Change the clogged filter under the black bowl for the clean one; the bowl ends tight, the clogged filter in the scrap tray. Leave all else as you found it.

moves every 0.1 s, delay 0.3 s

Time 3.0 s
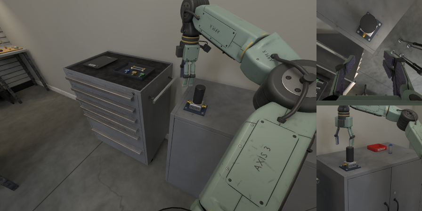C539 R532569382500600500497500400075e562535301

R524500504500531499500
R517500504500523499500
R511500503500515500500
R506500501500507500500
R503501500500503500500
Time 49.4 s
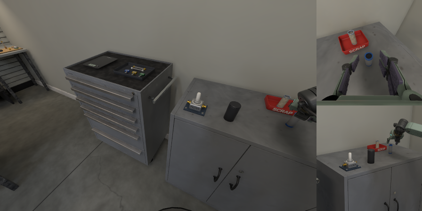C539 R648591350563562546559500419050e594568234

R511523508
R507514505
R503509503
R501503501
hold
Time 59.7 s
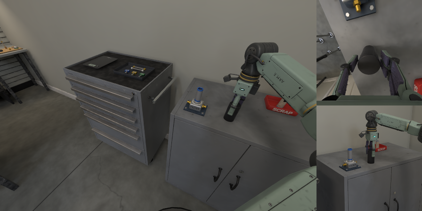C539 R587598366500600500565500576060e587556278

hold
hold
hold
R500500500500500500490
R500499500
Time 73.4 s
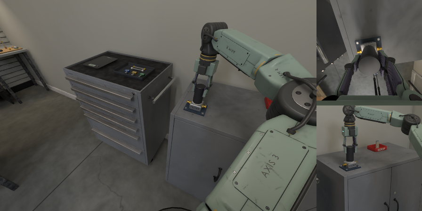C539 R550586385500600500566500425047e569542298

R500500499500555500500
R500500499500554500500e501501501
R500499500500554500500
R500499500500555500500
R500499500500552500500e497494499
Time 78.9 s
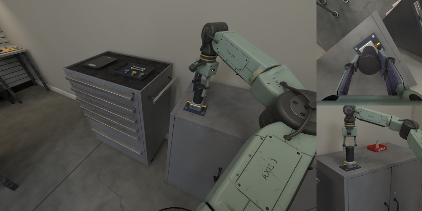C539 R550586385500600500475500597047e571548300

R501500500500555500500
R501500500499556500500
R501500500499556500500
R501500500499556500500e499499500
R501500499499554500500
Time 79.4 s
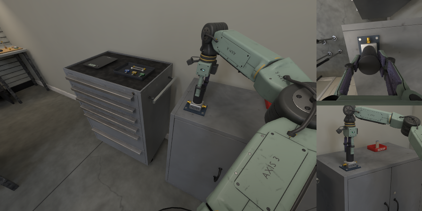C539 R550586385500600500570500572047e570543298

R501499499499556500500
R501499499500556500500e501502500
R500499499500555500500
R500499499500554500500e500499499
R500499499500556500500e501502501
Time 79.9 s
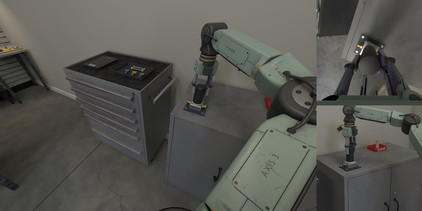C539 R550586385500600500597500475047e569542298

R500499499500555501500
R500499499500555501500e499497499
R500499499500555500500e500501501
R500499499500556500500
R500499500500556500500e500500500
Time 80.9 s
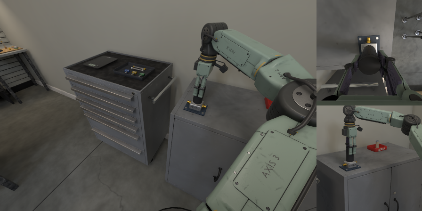C539 R550586385500600500433500426047e569541298

hold
hold
R500499500500498500510
R500499500500492500508
R500499500500474500500
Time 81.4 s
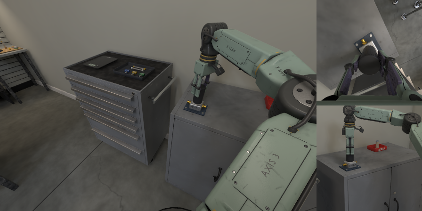C539 R550586385500600500414500449047e568539297

R500501500500455500500
R500501500500448500500
R500500500500444500500
R500500500500444500500
R500501501500445500500
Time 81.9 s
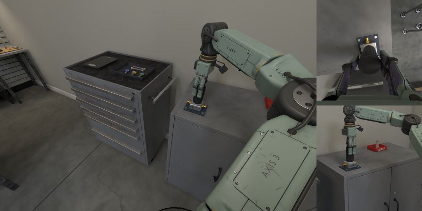C539 R550586385500600500456500410055e569542298

R499500500500445500500
R500500500500445500500
R500500500500444500500
R500501500500445500500
R499500500500445500500
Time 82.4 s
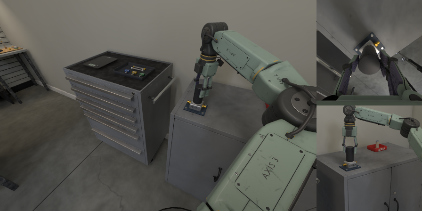C539 R550586385500600500555500417055e571547300

R500500500500445500500
R500500500500445500500
R500500500500445500500
R500500500500444500500
R500500500500444500500e500500500
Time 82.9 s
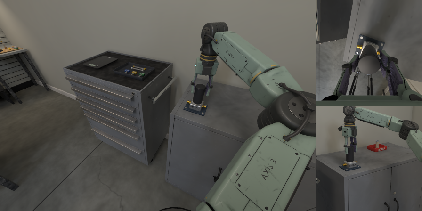C539 R550586385500600500600500504055e572551301

R500500500500444500500
R500500500500446500500
R500501500500444500500
R500500500500446500500e500500500
R500499500500445500500e499493497
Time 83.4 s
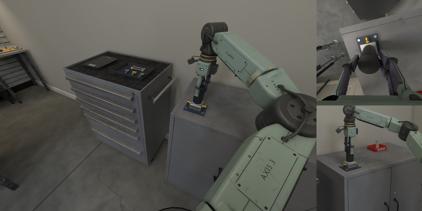C539 R550586385500600500546500589055e572553302

R500500500500445500500
R500500500500445501500
R500501500500444501500
R500500500501444500500e500497500
R500500500500445500500e499492497
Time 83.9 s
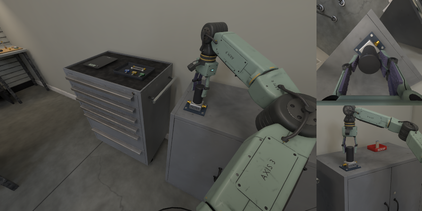C539 R550586385500600500448500585055e572553302

R500499500500444500500
R500500500500449500500
R500501500500468500500
hold
hold
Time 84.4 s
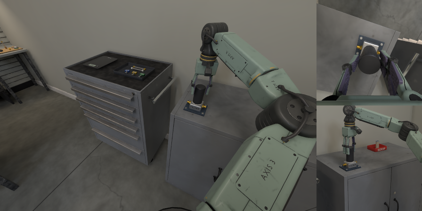C539 R550586385500600500400500500055e572553302

R500500500500500500500
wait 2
R500500500500502500484
R500500500501507500500
R500500500500526500500
R500499500500545500500
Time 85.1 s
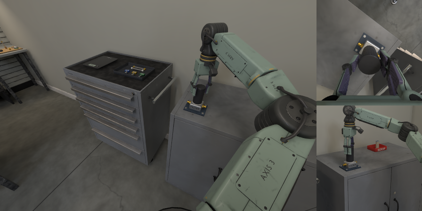C539 R550586385500600500400500490055e572553302

R500499500500554500500
R500499500500554500500
R500499500500556500500
R500499500500555500490
R500499500500554500500
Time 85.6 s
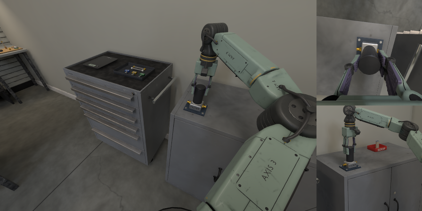C539 R550586385500600500416500555047e572551301

R500499500500556500500
R500499500499556500500
R500499500499554500500
R501499500499554500500
R501499500499556500500
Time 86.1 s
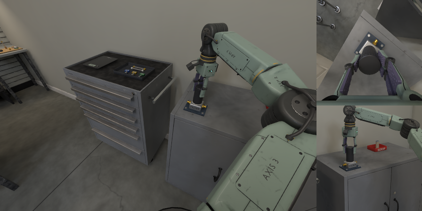C539 R550587385500600500505500600047e571547299

R501499500499555500500
R500499500499555500500
R501499500499556500500e498499501
R501499500499554501500
R501499500500555501500e500500500
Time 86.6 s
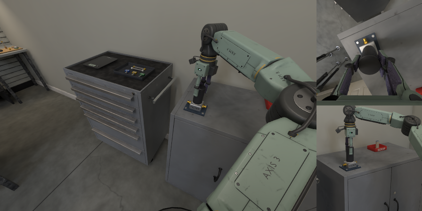C539 R550587385500600501588500547047e569542298

R501499500500556501500e501501500
R501499500500555501500
R500499499500555501500e501502500
R500499499500555500500
R500499499500555500500e500499499
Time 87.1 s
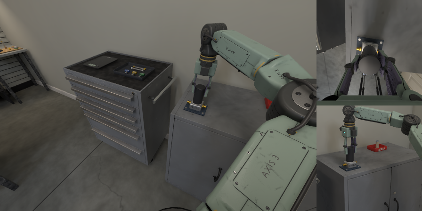C539 R550587385500600500585500448047e569541298

R500499499500555500500e502504500
R500499499500555500500
R500499499500555500500e499496498
R500499499500555500500e502502500
R500499500500555500500
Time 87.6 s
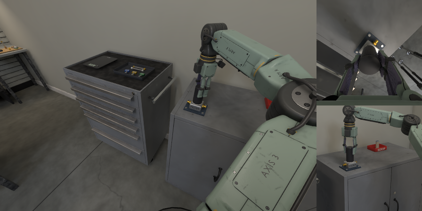C539 R550586385500600500499500400047e569542298

R500499500500551500500
R500499500500532500500
R500499500500512500500
hold
hold
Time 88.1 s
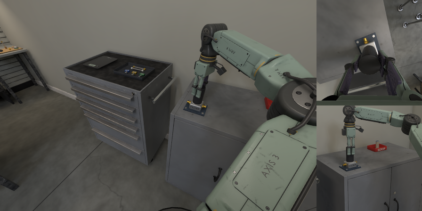C539 R550587385500600500417500444047e569540298

R500499500500498500510
R500499500500493500508
R500499500500475500500
R500501500500456500500
R500501500500448500500
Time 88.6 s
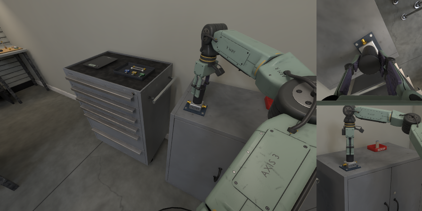C539 R550587385500600500416500446050e569540298

R500500500500447500500
R499500500500447500500
R500500500500447500500
R500501500500446500500
R500500500500447500500
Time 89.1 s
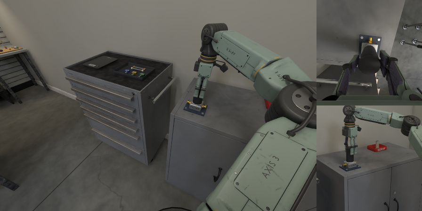C539 R550587385500600500484500401055e570545299

R499500500500447500500
R500500500500446500500
R500500500501446500500
R500501500500448500500
R500500500500447500500
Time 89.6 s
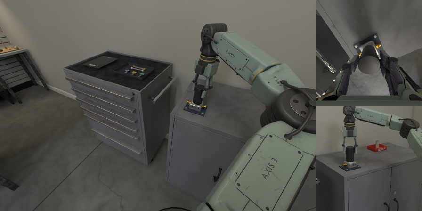C539 R550587385500600500575500434055e571549300

R500500500500446500500e501510504
R500500500500446500500
R500501500500450500500e500498498
R500500500500468500500
hold
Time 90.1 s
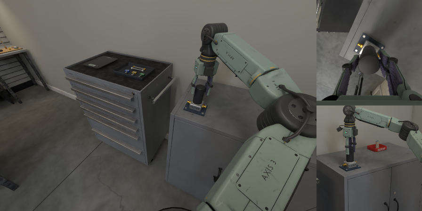C539 R550587385500600500596500527055e572553302

hold
R500500500500500500500
hold
R500500500500500500460
R500500500500502500460
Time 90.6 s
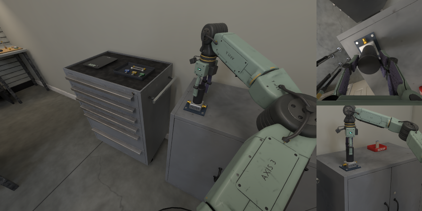C539 R550586385500600500579500561055e572552301

R500500500500507500460
R500500500500522500500
R500500500500538500500
R500500500500545500500
R500500500500547500460
R500500500500547500490
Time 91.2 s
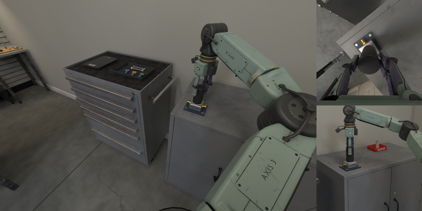C539 R550587385500600500594500533050e572551301

R500500500500546500490
R500500500500546500490
R501500500500547500500
R501500500500546500500
R501500500500545500500
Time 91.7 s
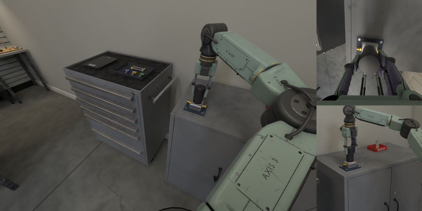C539 R550587385500600500586500449047e571547300

R501500500500541500500
R500500500500534500500
R500500500500526500500
R501500500500518500500
R501500500500513500500
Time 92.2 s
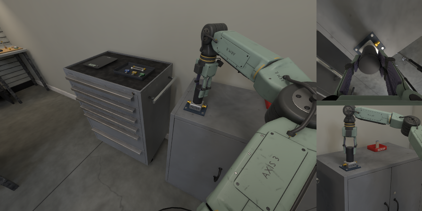C539 R550587385500600500524500403047e570543298

R501500499500509500500
hold
hold
R500500500500507500500
R500500500500514500500
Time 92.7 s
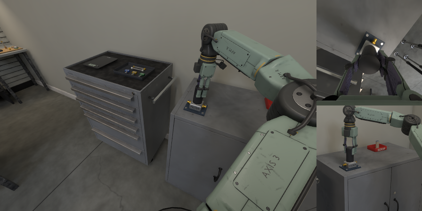C539 R550587385500600500502500400047e569542298

R500500499500514500500e501502501
R501500499500509500500e503507502
R501500499500504500500
hold
hold
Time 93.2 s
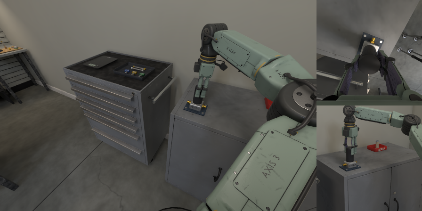C539 R550587385500600500485500401047e570543298

R500500499500508499500
R500500499500514499500
R500500499500514500500
R501500499500510500500
R501500499500506500500
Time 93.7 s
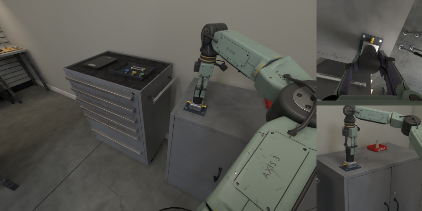C539 R550587385500600500474500403047e570542298

hold
hold
R500499499499502500540
R500498499499502500540
R500493499500502500540
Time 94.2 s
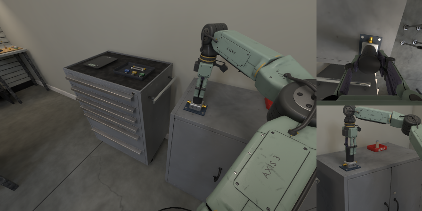C539 R550587385500600501467501406047e570542298

R500487500501501500540
R500478499502500499540
R499471497506500498540e502492491
R498472494516500495540e518501478
R498477492524500492537e531513466
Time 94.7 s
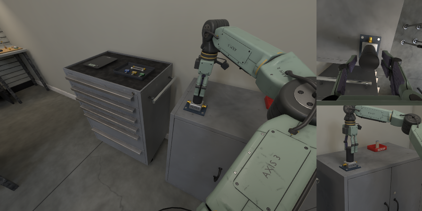C539 R550581384500600502465502406075e568539297

R498480491527500491500e531516462
R497481492526500492500e526517466
R497486493520500494500e519518477
R498490495515500495500e512512484
R499495498508500497500e506506491
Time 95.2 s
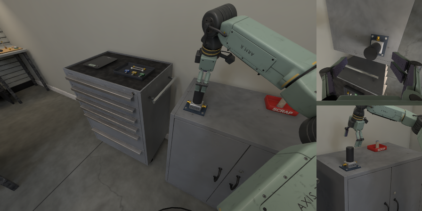C539 R549568381513590541468543416119e581544281

R499497498504500499500e503502495
hold
R500500500
hold
hold
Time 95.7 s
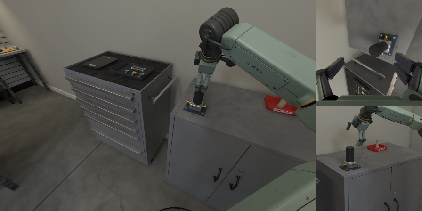C539 R548565379518582555470558424120e585548276

hold
hold
hold
hold
hold
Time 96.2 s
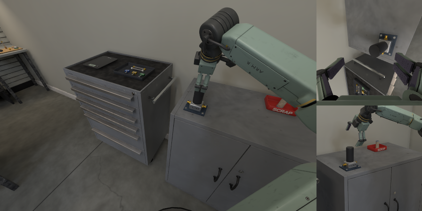C539 R548565379517582555470557424120e585548276

hold
hold
hold
hold
hold
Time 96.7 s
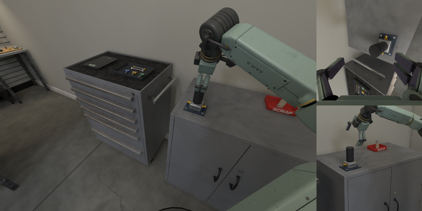C539 R548565379517582555470557424120e585548276

done
